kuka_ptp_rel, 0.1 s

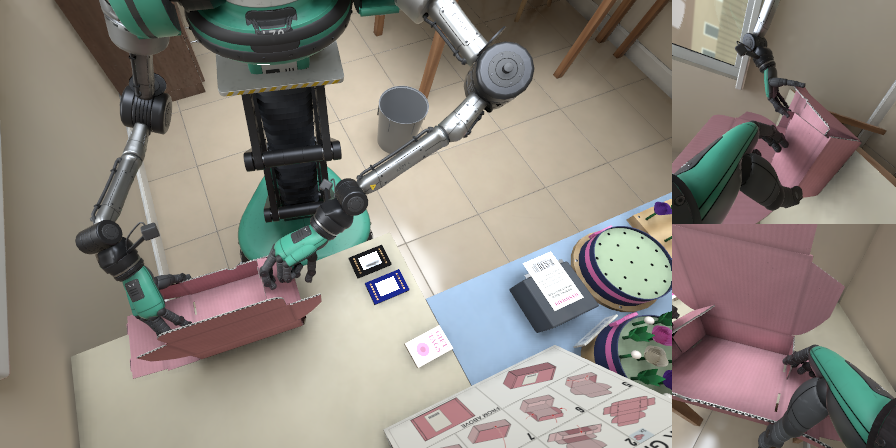R joints 3 17 12 97 48 -65 -7, 479 -271 811, 0 44 -90, 100 4 2, 96, tips 15 -14 122, 22 101 126, 3 107 125, -12 99 121, -28 97 106. L joints 73 37 -102 102 29 -16 6, 476 -41 865, 52 -17 -83, -3 98 -22, 60, tips 15 -10 125, 24 -84 125, 7 -85 125, -10 -40 66, -21 -39 60. Torso joints 309. Base. Camera 715 7 1605, -43 8 -90, 17 99 1

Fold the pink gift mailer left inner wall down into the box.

L: PTP_REL {A1 -1.84, A2 -0.90, A3 0.86, A4 -1.78, A5 -1.14, A6 1.14, A7 0.08}
L: GRIP(60.0)
